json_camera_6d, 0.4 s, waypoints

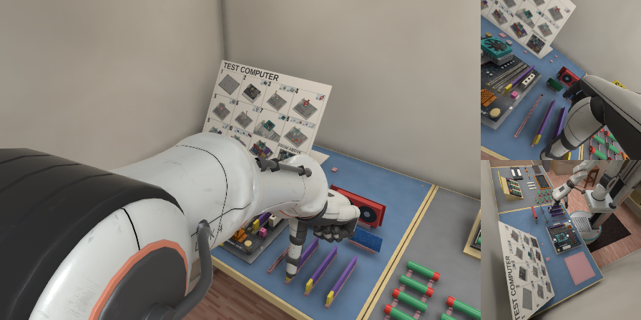R 156 185 777, 4 83 56, 62 -46 63, 98, tips 21 -16 175, 21 146 177, 9 62 105, -14 57 94, -30 56 85. Base. Camera 667, -4 -83 -56
{"arm": {"position": [0.156, 0.185, 0.777], "rotation": [-0.781, -0.328, 0.532, 0.623, -0.458, 0.634], "gripper": 0.098, "thumb": [0.021, -0.016, 0.175], "index": [0.021, 0.146, 0.177], "middle": [0.009, 0.062, 0.105], "ring": [-0.014, 0.057, 0.094], "little": [-0.030, 0.056, 0.085]}, "base": [0.000, 0.000, 0.000]}

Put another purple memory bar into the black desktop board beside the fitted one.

{"arm": {"position": [0.142, 0.206, 0.803], "rotation": [-0.781, -0.327, 0.532, 0.623, -0.457, 0.635], "gripper": 0.099, "thumb": [0.021, -0.016, 0.176], "index": [0.021, 0.148, 0.177], "middle": [0.009, 0.062, 0.105], "ring": [-0.014, 0.057, 0.093], "little": [-0.030, 0.056, 0.085]}, "base": [0.000, 0.000, 0.000]}
